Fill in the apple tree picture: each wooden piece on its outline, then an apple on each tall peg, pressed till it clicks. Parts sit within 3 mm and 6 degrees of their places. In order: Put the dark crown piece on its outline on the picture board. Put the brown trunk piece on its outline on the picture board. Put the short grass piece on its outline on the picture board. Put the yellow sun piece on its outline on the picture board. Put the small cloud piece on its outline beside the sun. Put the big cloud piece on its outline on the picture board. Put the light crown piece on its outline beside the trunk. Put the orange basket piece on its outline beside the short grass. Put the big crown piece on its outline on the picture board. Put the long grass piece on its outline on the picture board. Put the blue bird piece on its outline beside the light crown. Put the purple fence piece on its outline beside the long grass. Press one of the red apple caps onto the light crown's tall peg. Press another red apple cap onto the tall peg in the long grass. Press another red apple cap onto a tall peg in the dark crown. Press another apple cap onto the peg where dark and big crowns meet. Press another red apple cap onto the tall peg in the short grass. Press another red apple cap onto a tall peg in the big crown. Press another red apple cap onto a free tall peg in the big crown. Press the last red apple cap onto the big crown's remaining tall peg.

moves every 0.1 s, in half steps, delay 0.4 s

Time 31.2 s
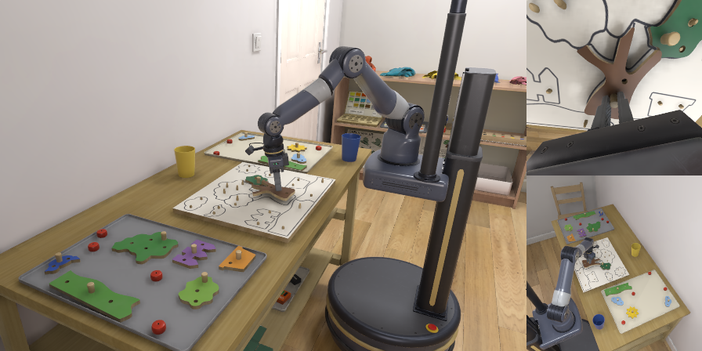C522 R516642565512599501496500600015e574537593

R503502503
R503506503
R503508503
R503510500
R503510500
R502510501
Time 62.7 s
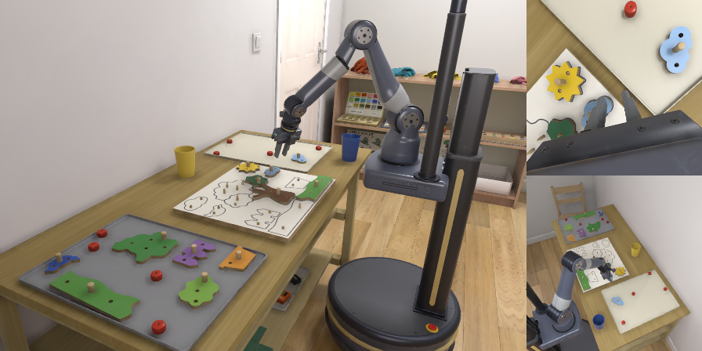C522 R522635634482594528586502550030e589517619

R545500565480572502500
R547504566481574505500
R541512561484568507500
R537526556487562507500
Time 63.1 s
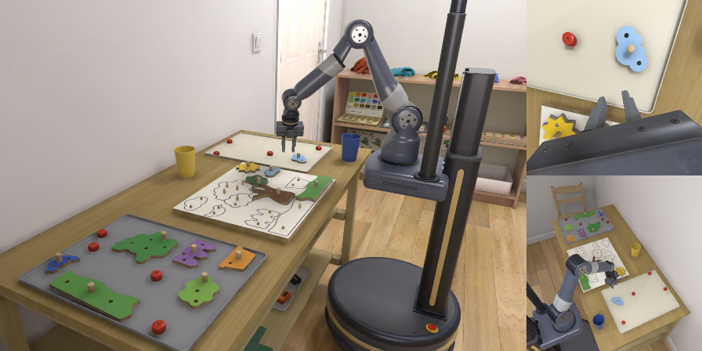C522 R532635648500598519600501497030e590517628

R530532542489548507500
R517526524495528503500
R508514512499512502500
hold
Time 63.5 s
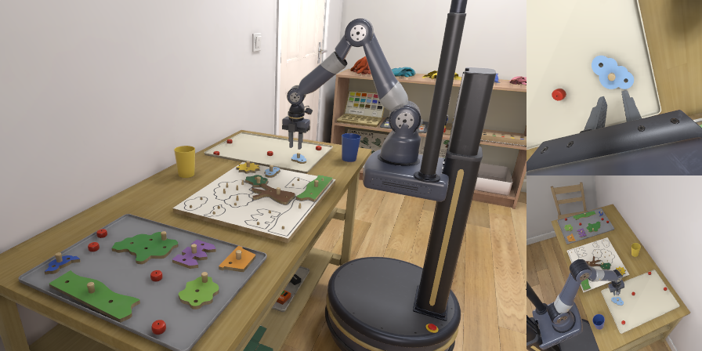C522 R541637662502600504584501446030e593516639

R503500500
hold
hold
R501506498
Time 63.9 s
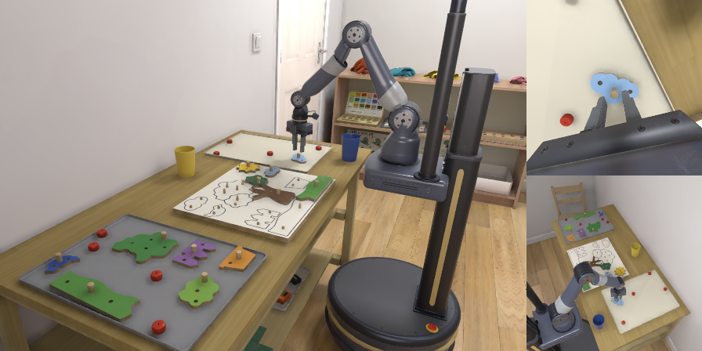C522 R544642667500600500572500431030e593518644

R501514498
R501522498
R502526501
R502524501
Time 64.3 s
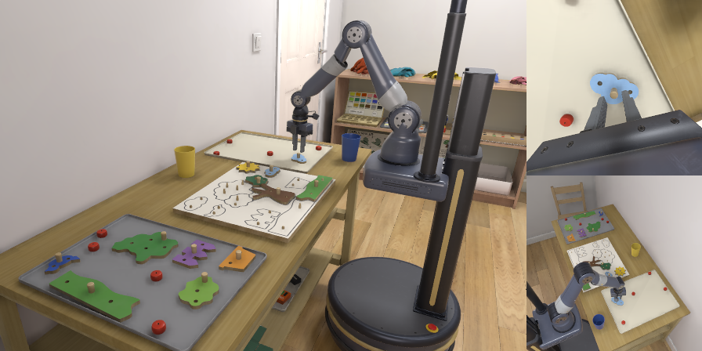C522 R544642667500600501573501431030e593518644

R502516501
R501508498
R501504498
hold
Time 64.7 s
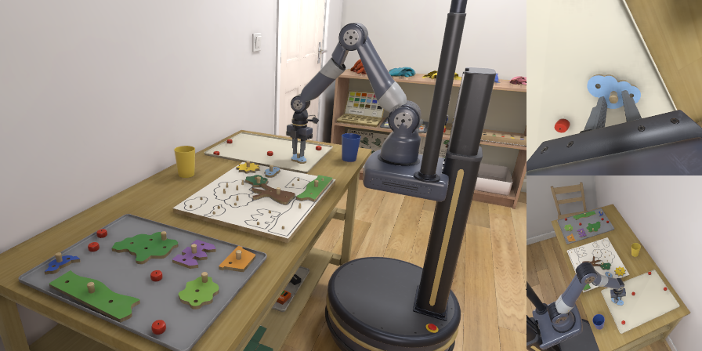C522 R544648667500600501573501431030e590520646

R502500501
R502500501499500502470
hold
hold
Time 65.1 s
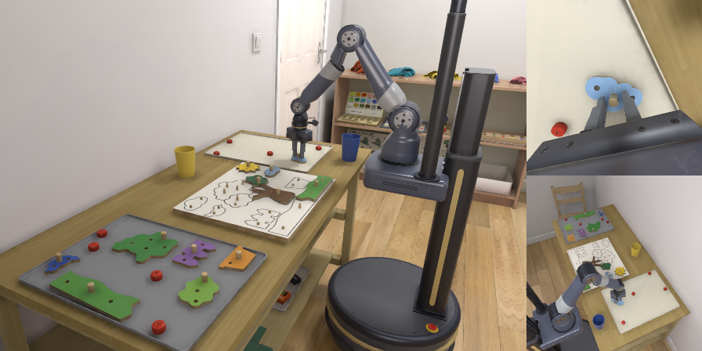C522 R544649667500600501573501431030e588521646

hold
hold
hold
R503490500
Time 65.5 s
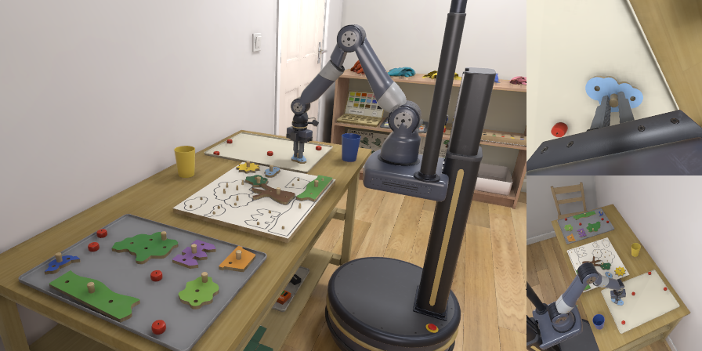C522 R544650667499600500573501431015e588522647

R503480500
R502462501
R500446500
R500438500
R501440498
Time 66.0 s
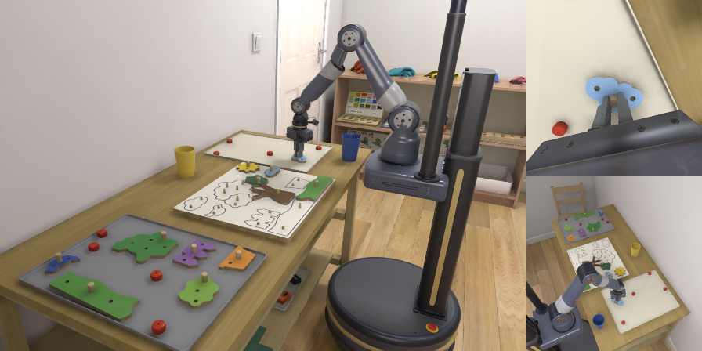C522 R544648667499600500573501431014e589521646

R503456500
R502474501
R502490501
hold
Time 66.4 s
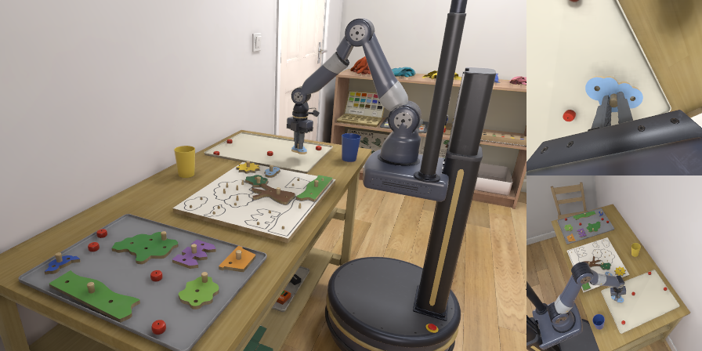C522 R544637667499600500573501431014e595516643

hold
hold
hold
hold
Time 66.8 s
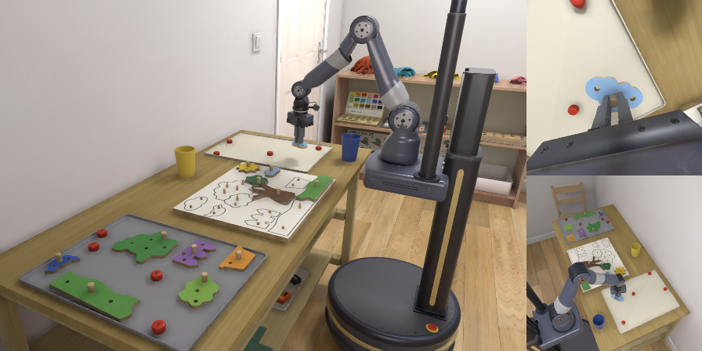C522 R544632667499600500573501431014e599514642

R502500501
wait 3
B500501500
B500505500
B500511500
B500518500
B500523500
B500529500
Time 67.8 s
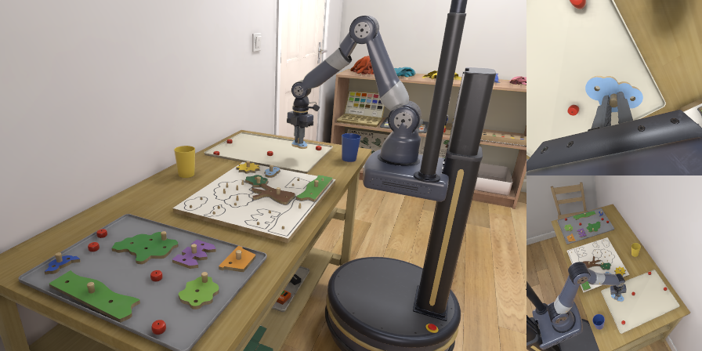C522 R544632667499600500573501431014e598514642

B499534500
B499538501
B500543501
B500548500
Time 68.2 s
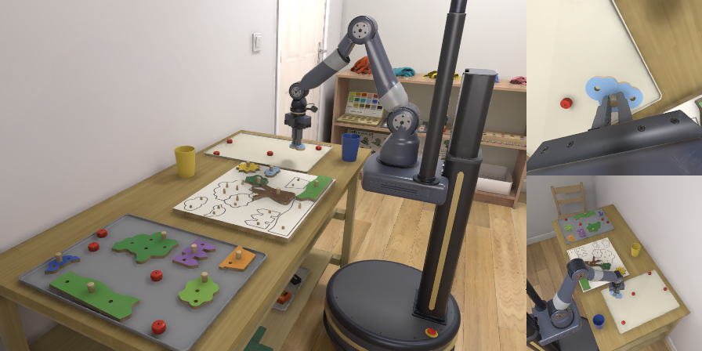C522 R540632659499600500573501431014e595514636

B500553500
B500556500
B500561501
B499563501
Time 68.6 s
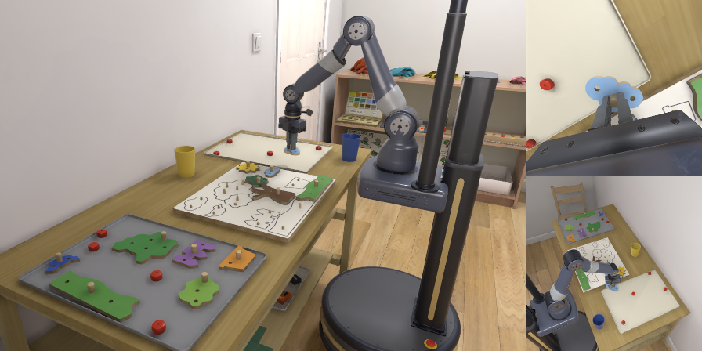C522 R533632643499600500573501431014e588514621

B499567500
B500568500
B500570501
B500573501
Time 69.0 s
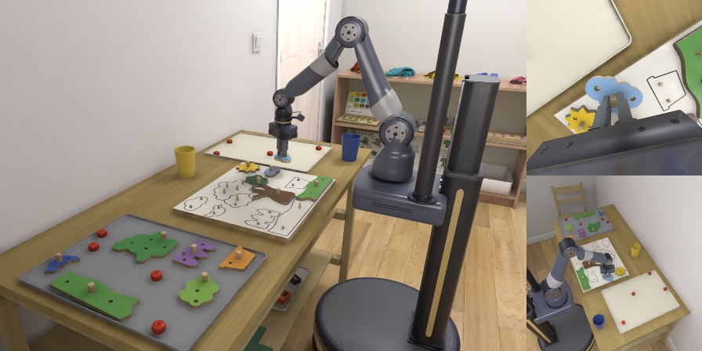C522 R521632621499600500573501431014e577514599

B499572500
B499574500
B499573500
B500573501
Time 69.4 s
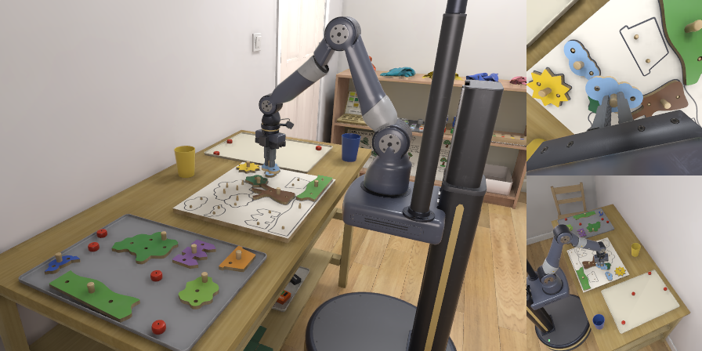C522 R506632589499600500573501432014e560514565

B500572501
B500570501
B499569500
B499568500
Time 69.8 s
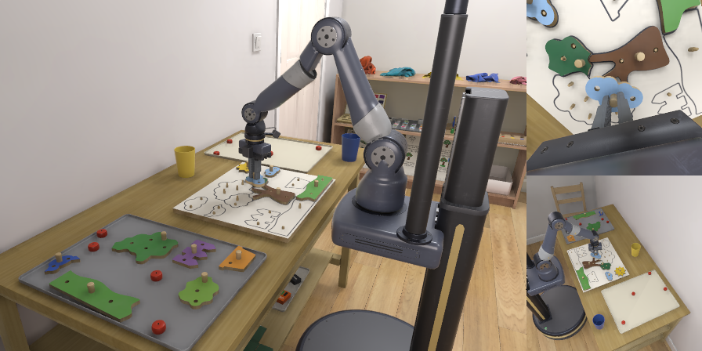C522 R494632564499600500573501432014e550514543

B500564500
B500561501
B500558501
B500555500
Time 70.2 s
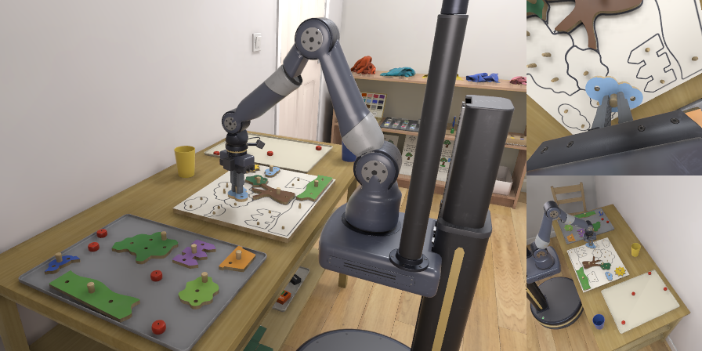C522 R480632536499600500573501432014e536514515

B500551500
B499545500
B499540500
B500535500
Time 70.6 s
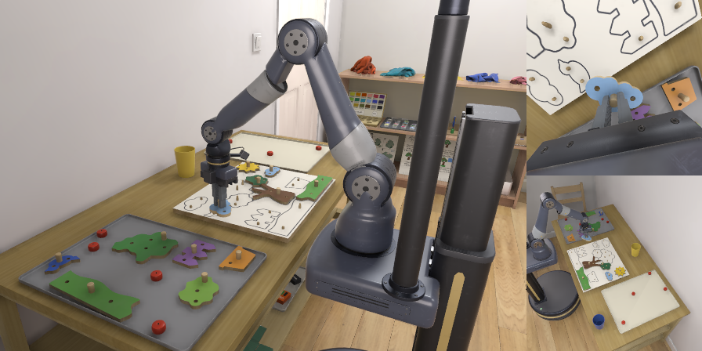C522 R468632512499600500573501432014e524514491

B500530501
B500525500
B500519500
B500514500
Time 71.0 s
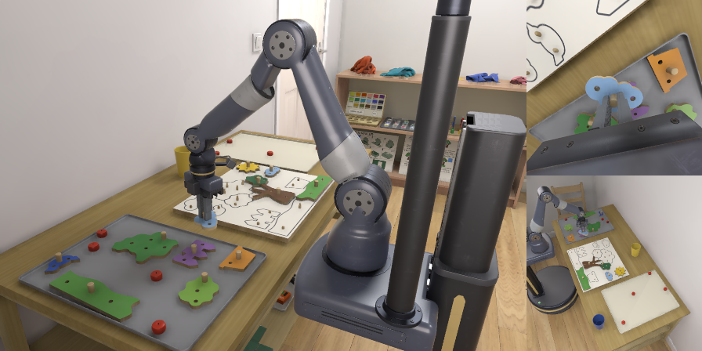C522 R460632495499600500573501432014e516514472

B500508500
hold
hold
R501498508500502500500
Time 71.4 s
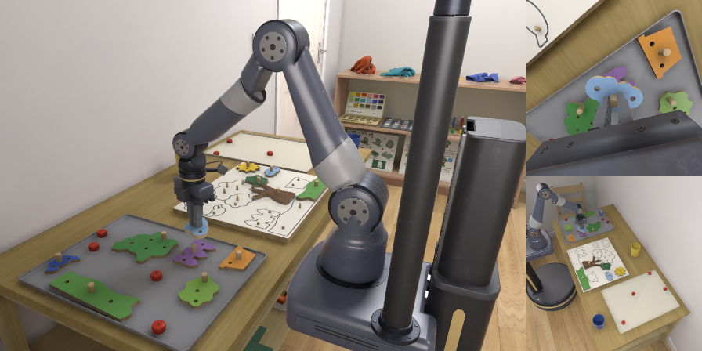C522 R456632486499600500573501432014e511514462

R498498522500506500500
R493500551500514500500
R488500582500522500500
R484500610500530500500
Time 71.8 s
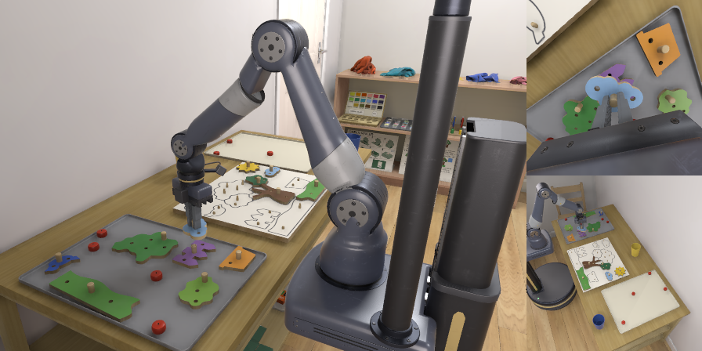C522 R455632485499600500573501432014e510514460

R481500626500534500500
R480500630500536500500
R480500630502536501500
R480500630502536501500
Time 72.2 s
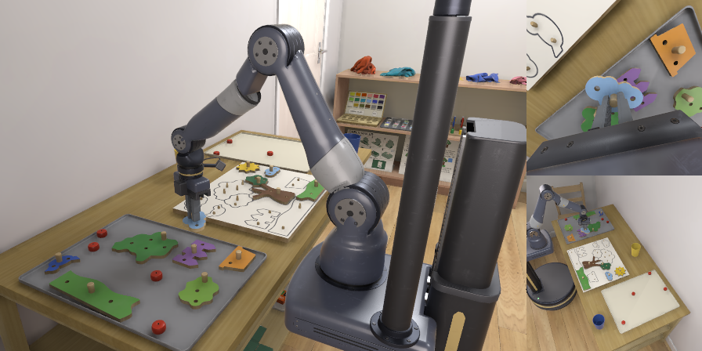C522 R453632498499600500564500423014e508516466

R480500627500534500500
R481506613501530498500
R485516596503526500500
R491532562502518501500
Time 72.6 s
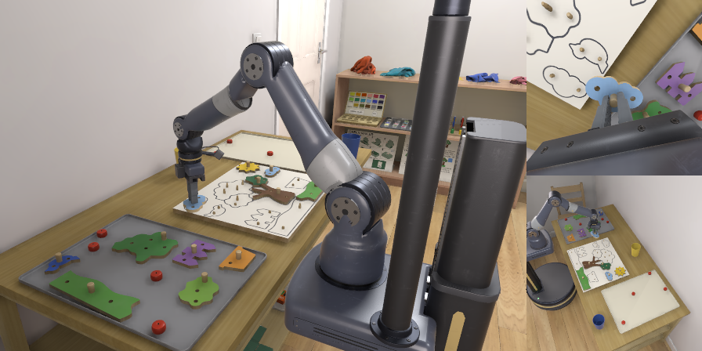C522 R448633527499600500541500409014e503526480

R496542530502510501500
R500534510
R500520500
R501508498
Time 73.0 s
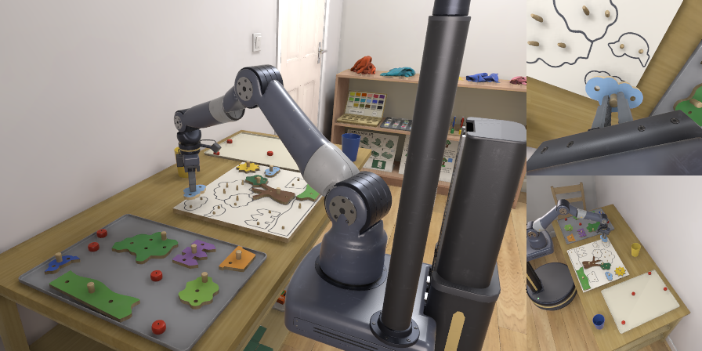C522 R444635550500600500520500402014e499540494

hold
R501498498
hold
hold
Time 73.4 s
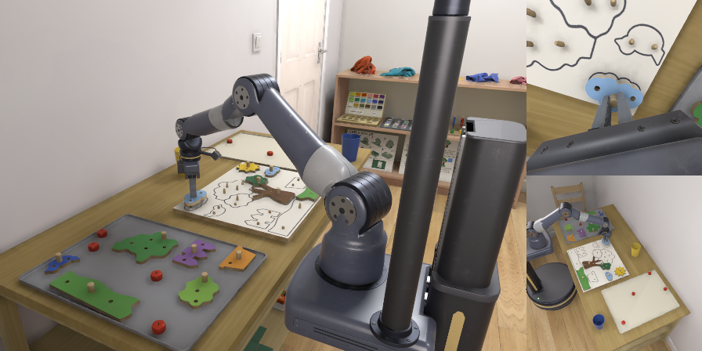C522 R444642552499600500518500402014e497546498

hold
hold
R500496497
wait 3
R503500500
R503502500
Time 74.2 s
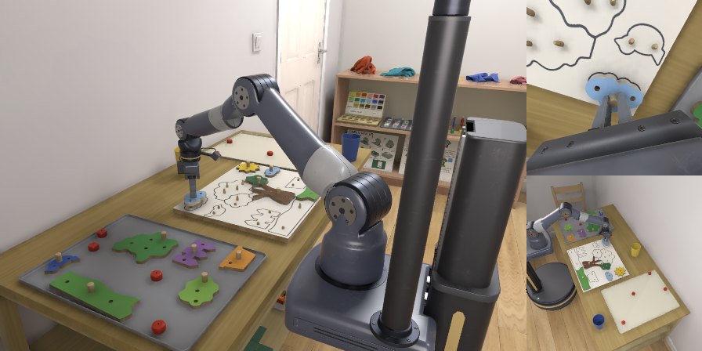C522 R444642552499600500518500402014e497546498

R503506500
R503508500
R503510500
R503510500
R501510498
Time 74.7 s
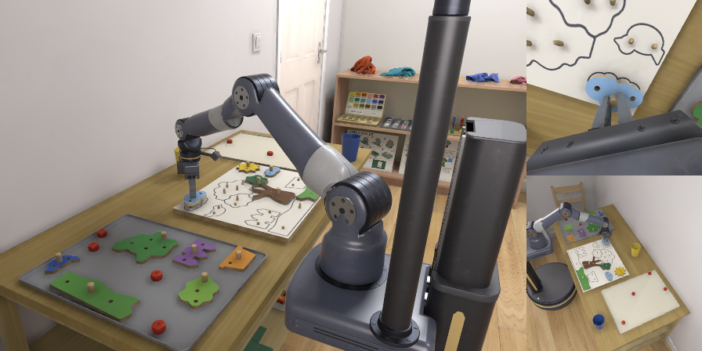C522 R444642552499600500518500402014e497546498

R501506498
R501502498
hold
hold
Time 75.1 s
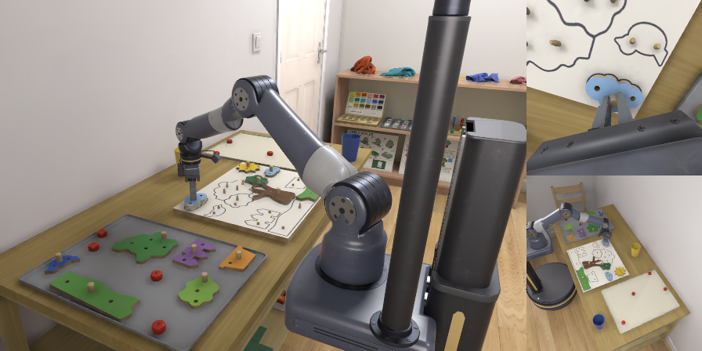C522 R444645552499600500518500402014e497547498

R501498498500500500512
hold
hold
hold
hold
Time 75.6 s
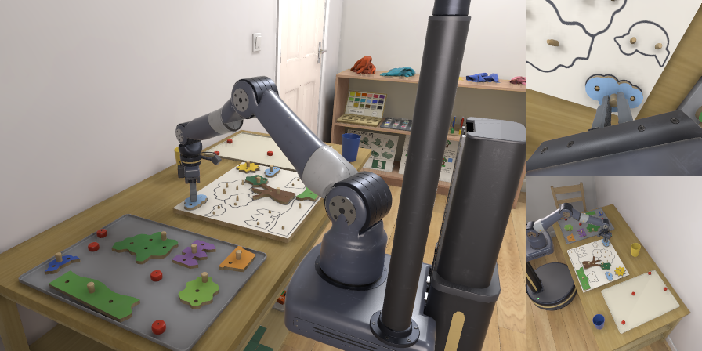C522 R444646552499600500518500402014e497548498

R503492500
R503480497
R503464493
R505454478500504500504
R512458450500512500500
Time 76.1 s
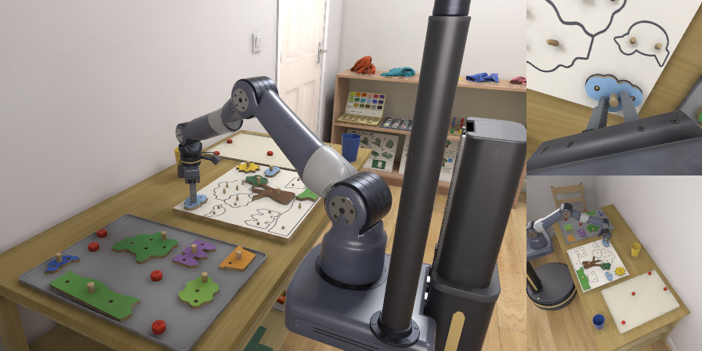C522 R444646552499600500518500402026e497548498

R517468421500518500500
R523482398500524500500
R526492382500526500500
R526496378498528499500
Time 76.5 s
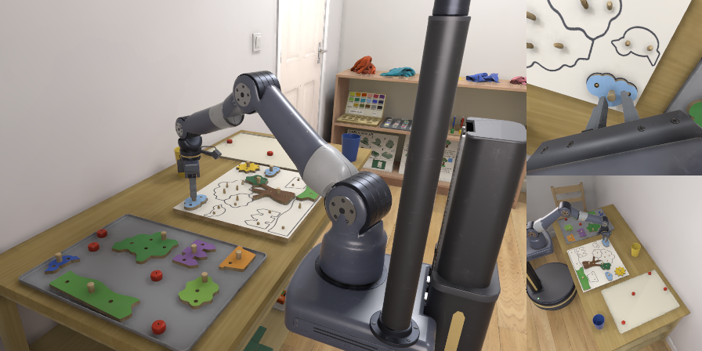C522 R445639550499600500517500401030e498543496

R528498376498528499500
R528498376500528500500
R529498377499528502500
R529498374497528500500
